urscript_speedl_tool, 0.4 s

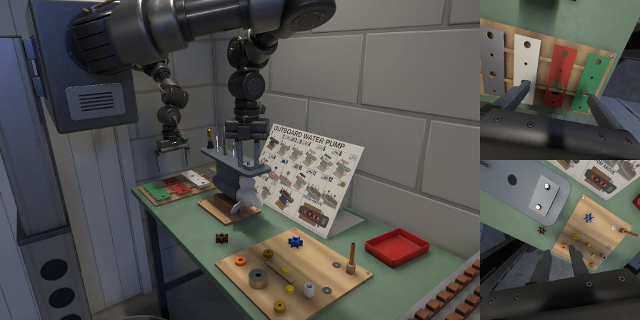R 13 306 836, 0 100 0, 97 0 -24, 34. L -285 462 1247, 0 100 0, -82 0 -57, 110. Base. Camera 560, -1 34 94, 100 3 0

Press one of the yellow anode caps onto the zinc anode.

speedl(in_tool([-0.164, 0.115, 0.121, -0.02, 0.00, -0.45]), a=5) # right
rq_move(177) # right
speedl(in_tool([0.000, 0.000, 0.000, 0.00, 0.00, 0.00]), a=5) # left
rq_move(0) # left
set_base([0.000, 0.000, 0.000])
